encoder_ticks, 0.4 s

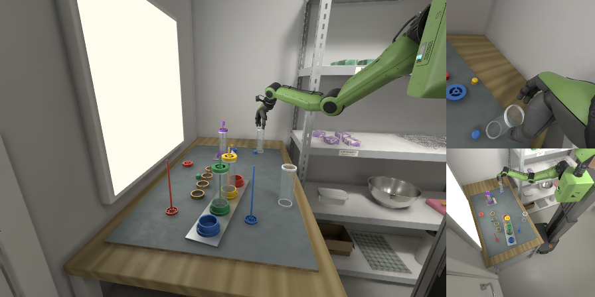R joints 38 29 62 -74 40, 623 -485 166, -1 1 -100, 61 -80 -1, 57, tips 15 11 124, 24 83 125, 6 83 125, -10 40 66. Torso joints 819. Base. Camera 298 626 412, 43 -84 -32, -89 -46 0
2484,2378,2749,1204,2500,57,15,11,124,24,83,125,6,83,125,-10,40,66,819,0,0,2048

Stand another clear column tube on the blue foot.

2465,2370,2714,1271,2493,44,15,18,124,24,75,125,6,75,125,-10,40,67,819,0,0,2048
